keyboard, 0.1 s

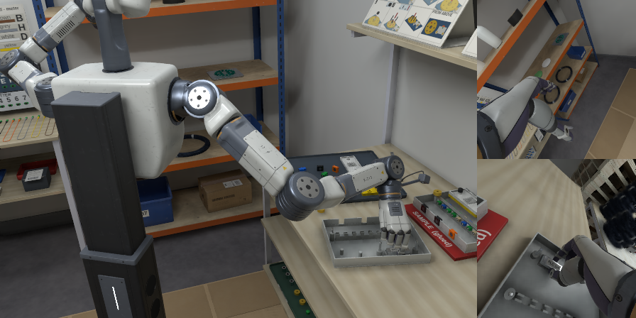R 397 791 999, 0 100 -1, 0 -1 -100, 6, tips 16 33 124, 16 62 125, 7 45 63, -10 43 56, -22 42 50. L -487 350 1693, 0 100 0, -26 0 -97, 96, tips 15 12 123, 21 -106 124, 4 -106 125, -13 -107 122, -28 -104 102. Base. Camera 814, -3 44 90, 100 6 0

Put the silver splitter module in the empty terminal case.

R> f1 x6
